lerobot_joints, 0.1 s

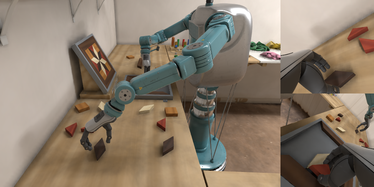R joints 63 27 -73 105 70 -70 -20, 404 -19 59, 0 -13 -99, 0 99 -13, 29, tips 15 26 124, 21 69 125, 4 71 125. L joints 75 62 -87 48 82 -35 18, 570 619 46, 0 0 -100, -90 -43 0, 52, tips 15 -13 125, 21 -80 125, 4 -81 126. Torso joints 297. Base. Camera 390 1122 519, 5 -88 -47, -100 -5 0
{"right_j1.pos": 63.3, "right_j2.pos": 26.8, "right_j3.pos": -72.7, "right_j4.pos": 104.6, "right_j5.pos": 70.4, "right_j6.pos": -69.6, "right_j7.pos": -20.2, "right_grip.pos": 30, "right_thumb_x.pos": 15.0, "right_thumb_y.pos": 25.7, "right_thumb_z.pos": 123.9, "right_index_x.pos": 20.9, "right_index_y.pos": 68.8, "right_index_z.pos": 124.8, "right_middle_x.pos": 3.7, "right_middle_y.pos": 70.7, "right_middle_z.pos": 125.2, "left_j1.pos": 75.2, "left_j2.pos": 61.8, "left_j3.pos": -87.2, "left_j4.pos": 47.9, "left_j5.pos": 82.3, "left_j6.pos": -34.5, "left_j7.pos": 18.1, "left_grip.pos": 54, "left_thumb_x.pos": 14.7, "left_thumb_y.pos": -13.4, "left_thumb_z.pos": 124.5, "left_index_x.pos": 20.7, "left_index_y.pos": -79.8, "left_index_z.pos": 125.4, "left_middle_x.pos": 3.6, "left_middle_y.pos": -80.7, "left_middle_z.pos": 125.7, "t1.pos": 297.1, "forward.pos": 0.0, "left.pos": 0.0, "turn_left.pos": 0.0}

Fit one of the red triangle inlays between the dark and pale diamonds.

{"right_j1.pos": 63.2, "right_j2.pos": 26.8, "right_j3.pos": -72.8, "right_j4.pos": 104.2, "right_j5.pos": 71.2, "right_j6.pos": -69.5, "right_j7.pos": -22.1, "right_grip.pos": 15, "right_thumb_x.pos": 16.0, "right_thumb_y.pos": 36.6, "right_thumb_z.pos": 121.1, "right_index_x.pos": 20.3, "right_index_y.pos": 61.9, "right_index_z.pos": 123.1, "right_middle_x.pos": 3.8, "right_middle_y.pos": 66.4, "right_middle_z.pos": 124.0, "left_j1.pos": 75.2, "left_j2.pos": 61.8, "left_j3.pos": -87.2, "left_j4.pos": 47.9, "left_j5.pos": 82.3, "left_j6.pos": -34.5, "left_j7.pos": 18.1, "left_grip.pos": 54, "left_thumb_x.pos": 14.9, "left_thumb_y.pos": -13.0, "left_thumb_z.pos": 124.5, "left_index_x.pos": 20.7, "left_index_y.pos": -80.0, "left_index_z.pos": 125.4, "left_middle_x.pos": 3.6, "left_middle_y.pos": -80.8, "left_middle_z.pos": 125.7, "t1.pos": 297.1, "forward.pos": -0.2, "left.pos": -0.1, "turn_left.pos": 0.0}
